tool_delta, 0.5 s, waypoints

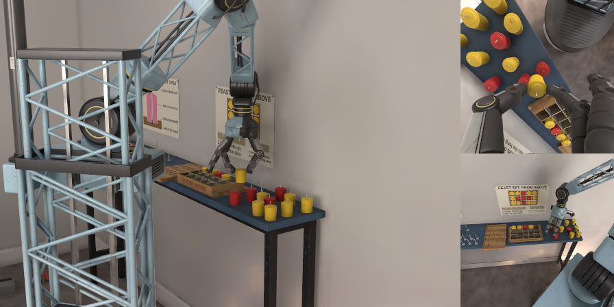R 35 484 1982, -2 100 -1, -100 -2 5, 34, tips 0 -31 175, 30 102 173, 0 26 177, -30 102 173. Camera 609, 0 22 98, 100 0 0

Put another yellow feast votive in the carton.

R381524502500500500485t500507498i500493503m500489497r500492503
